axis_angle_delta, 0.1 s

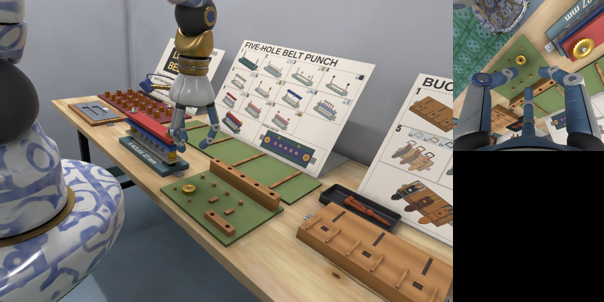R 380 -7 125, 0 1 -100, 95 31 1, 39, tips 0 -27 147, 24 14 146, -24 14 147. Base. Camera 29 -448 386, 66 61 -44, 71 -69 10

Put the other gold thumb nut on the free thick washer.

position: -0.2 -0.9 -1.5; rotation: 0.00 0.00 1.00 26.9; gripper: 3.9; thumb: 0.0 0.0 0.0; index: 0.0 0.0 0.0; middle: 0.0 0.0 0.0
base: 0.0 0.0 0.0
